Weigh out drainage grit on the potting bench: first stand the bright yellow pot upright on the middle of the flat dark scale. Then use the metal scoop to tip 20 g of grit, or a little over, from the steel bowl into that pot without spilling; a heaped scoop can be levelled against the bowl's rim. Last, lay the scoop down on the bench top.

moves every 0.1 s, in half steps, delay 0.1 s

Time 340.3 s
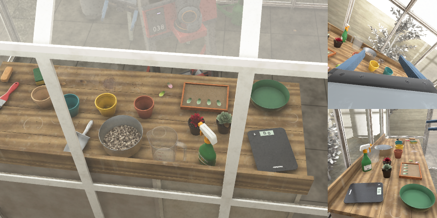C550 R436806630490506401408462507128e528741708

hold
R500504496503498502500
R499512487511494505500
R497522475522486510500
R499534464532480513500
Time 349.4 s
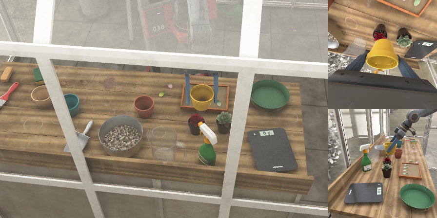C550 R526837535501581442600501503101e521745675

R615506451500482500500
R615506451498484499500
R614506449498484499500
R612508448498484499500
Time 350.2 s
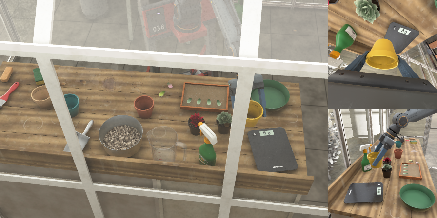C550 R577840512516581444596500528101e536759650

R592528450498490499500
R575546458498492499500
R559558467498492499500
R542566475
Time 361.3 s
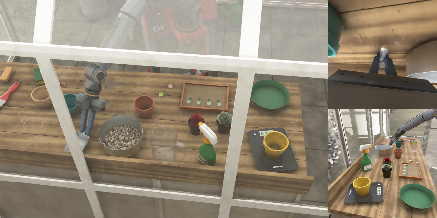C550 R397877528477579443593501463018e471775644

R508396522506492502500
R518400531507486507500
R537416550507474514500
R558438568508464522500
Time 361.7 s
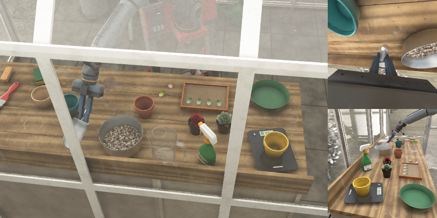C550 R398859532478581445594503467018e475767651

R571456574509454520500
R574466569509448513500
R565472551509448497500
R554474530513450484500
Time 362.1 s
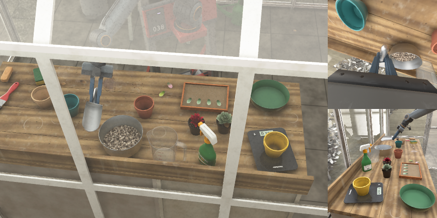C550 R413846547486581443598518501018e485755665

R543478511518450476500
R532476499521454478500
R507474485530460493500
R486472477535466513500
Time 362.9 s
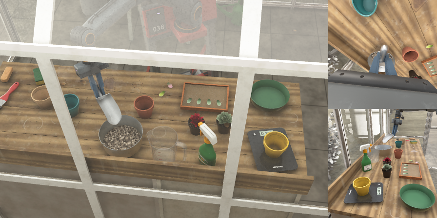C550 R419833546509598482581504559018e473774644

R499482464526474545500
R506486466522474547500
R512492470516474549500
R518496471514474549500
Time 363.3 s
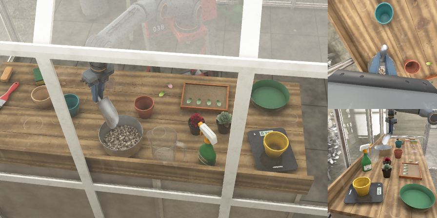C550 R418830539479598500564514575018e479785630

R521508468520476546500
R521518464525482542500
R519526460528490537500
R517524463527492532500
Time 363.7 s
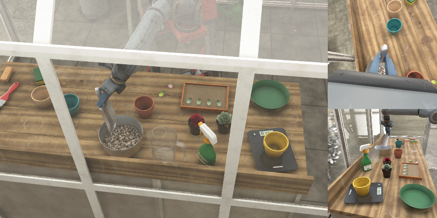C550 R421830533451587506546520586018e492784626

R511526472521494523500
R508516484512496515500
R503506492505498508500
hold
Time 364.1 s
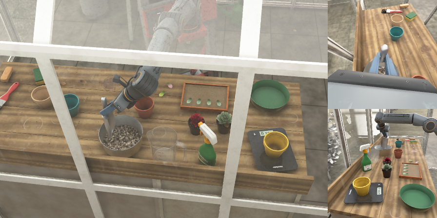C550 R424835526433572517537513592018e496798615

hold
hold
R506518499
R514534497
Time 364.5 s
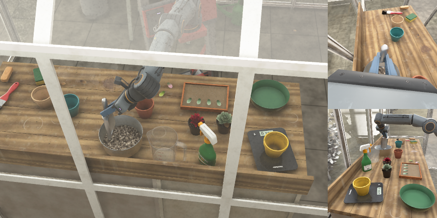C550 R424836526432571517537513592018e497799615

R529534495
R544524495501500498500
R554516494500500493500
R558512492499498490500
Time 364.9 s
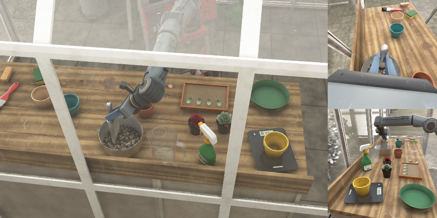C550 R428841525432571517537513592018e500797615

R556506494499498487500
R555506493498498484500
R528506501492496476500
R500508512486494467500
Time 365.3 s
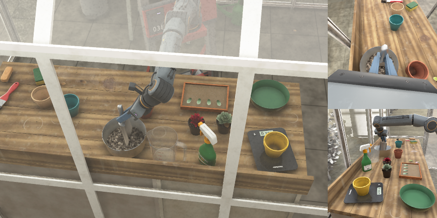C550 R442844523438577516537511592018e503796615

R475510520479492458500
R464518519477490454500
R453520517478492453500
R453522510482496450500
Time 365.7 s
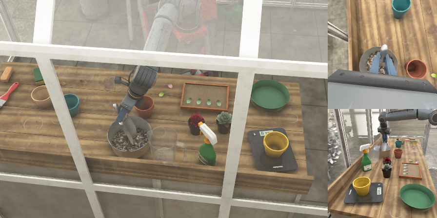C550 R440846526457590504535513593018e495782626

R458522506486504451500
R462518507488512452500
R473512509489520457500
R481506514493528462500
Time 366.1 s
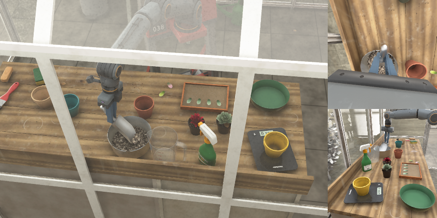C550 R430851528496599491541510590018e480787629

R488502518494534465500
R490502520494536465500
R495502523490536467500
R498502525489538469500
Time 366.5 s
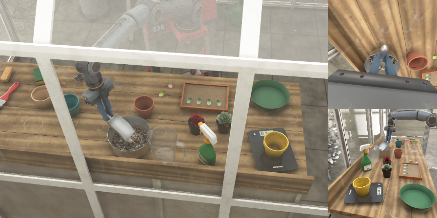C550 R427852531519597483563501578018e470790631

R503498528488538471500
R503502528486538470500
R509504530482536472500
R513506532479534474500
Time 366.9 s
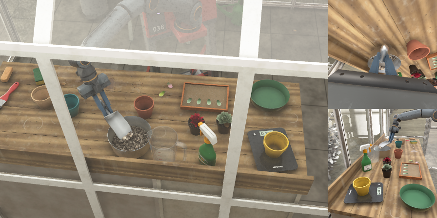C550 R427853537533588467581490557018e468779642

R517506530475532477500
R518506528472532477500
R521506523473530480500
R520506517476528485500
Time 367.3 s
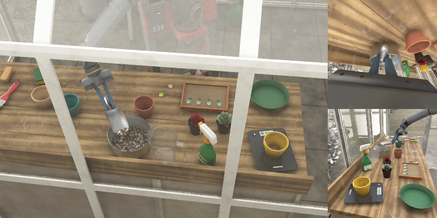C550 R431855543537573443591483538018e471766656

R517504511480522490500
R512502508487514494500
hold
R502500501498500499500
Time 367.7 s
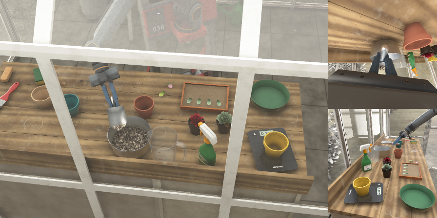C550 R434856546531561427595480524018e475760662

hold
hold
hold
hold
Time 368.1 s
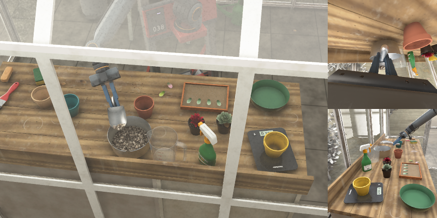C550 R434856546532560427595480524018e475760663

R506484502
R511466505503502499500
R521448509507502497500
R532436513508500495500
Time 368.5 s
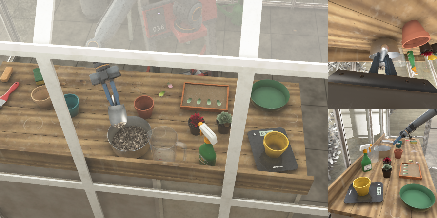C550 R435853546531561427595480524018e477759664

R552430522509500497500
R573434528508502498500
R595452533507502500500
R608472536507502500500
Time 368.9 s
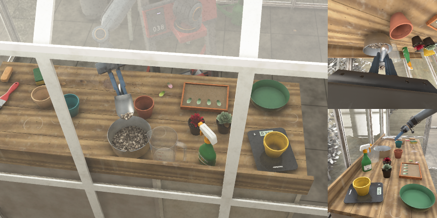C550 R446839550532565431595476521018e487751672

R617486533507504500500
R622488529506504502500
R622492524503504502500
R626492519503504502500
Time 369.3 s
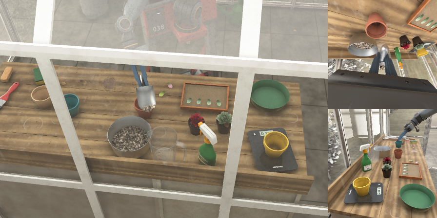C550 R470835557528569433596476516018e503744685

R624494514503506502500
R623494508502506501500
R627496503500506500500
R625496498500506500500
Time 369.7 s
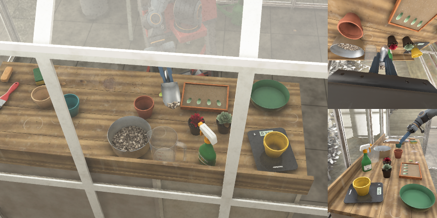C550 R497834561523571433597478511018e514741697

R624498492500506500500
R625496488499504502500
R614498485499504502500
R606498483499504502500
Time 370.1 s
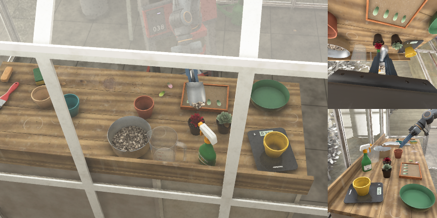C550 R520834560519572433598480506018e518740702

R598500480502502501500
R598502477502500501500
R599502476501500503500
R601504472502500504500
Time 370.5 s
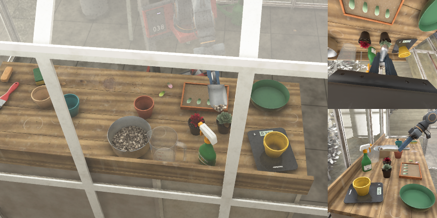C550 R544835555515573433598483503018e520741697

R607504467504500505500
R608506462503500507500
R611508457503498507500
R606510454503498507500
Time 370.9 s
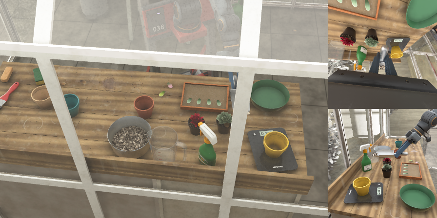C550 R566836548511575435599488502018e526743685

R597510453503494509500
R587512454505490515500
R557518456508482522500
R528522464510476528500
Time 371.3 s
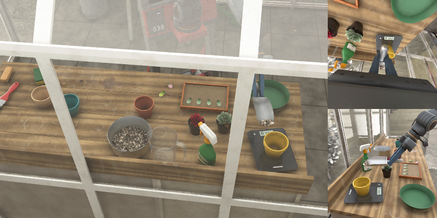C550 R585838539507578438600494505018e537749670

R493522474511472531500
R471520482510470533500
R461514482509470534500
R467508481507470533500
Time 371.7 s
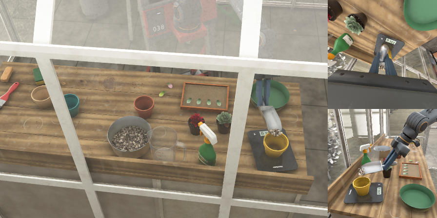C550 R588843532500584446595517526018e542754660

R467498477508470531500
R469492475508468529500
R476488475505470529500
R482488476502472527500
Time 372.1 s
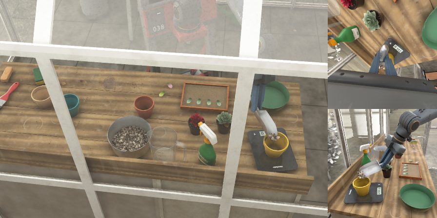C550 R581843527492587452580535549018e543758654

R491492485499482516500
hold
R498498499
hold
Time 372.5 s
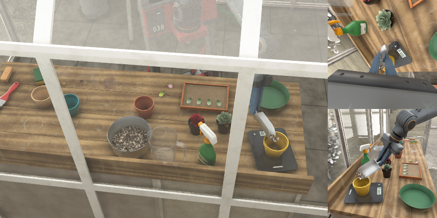C550 R578841524488586451567544560018e544760652

R500498500500500500500
hold
R498496496498494506500
R491490487499482516500
